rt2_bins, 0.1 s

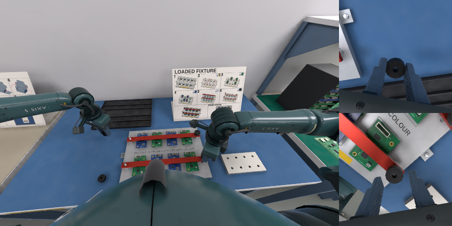R 297 -179 87, 0 0 -100, 84 -54 0, 40. L 452 267 82, 0 0 -100, 41 91 0, 28. Base. Camera 110 -8 537, 70 -7 -72, -10 -99 0

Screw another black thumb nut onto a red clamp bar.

0 128 128 128 128 128 128 161 123 110 131 128 128 146 254 128 128 128
